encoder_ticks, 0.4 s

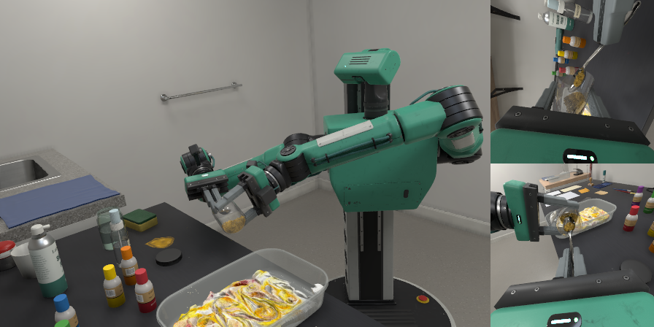R joints -41 60 70 130 -77 54 -14, 438 -464 105, 83 43 -34, 46 -89 0, 7. L joints 118 -20 -104 79 -133 36 -2, 529 -421 122, 56 -74 -37, -23 29 -93, 57. Torso joints 414. Camera 1289 -248 480, -94 -15 -29, -12 99 -10
1586,2728,2840,3529,1175,2667,1884,7,3395,1820,862,2942,533,2455,2026,57,414

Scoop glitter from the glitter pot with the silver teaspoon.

1564,2855,2943,3488,1179,2881,1993,0,3395,1820,862,2942,534,2455,2026,40,413
